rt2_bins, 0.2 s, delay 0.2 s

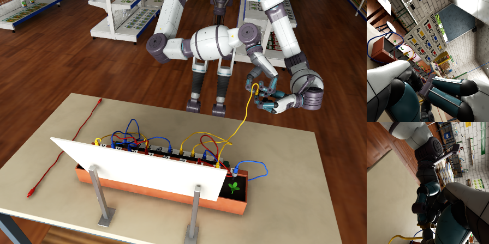R 658 243 239, 59 -19 -78, 25 97 -4, 7, tips 24 35 133, 27 70 135, 8 55 93. L 645 234 228, -25 -97 0, -96 25 11, 0, tips 24 -46 133, 27 -72 136, 9 -56 79. Base. Camera 1589 101 861, -74 -13 -66, -21 98 4

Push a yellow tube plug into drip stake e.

0 128 128 128 128 128 128 247 128 128 128 128 126 127 128 128 128 128 128 128 128 128 128 255 128 128 128 128 128 128 128 128 128 128 128 128
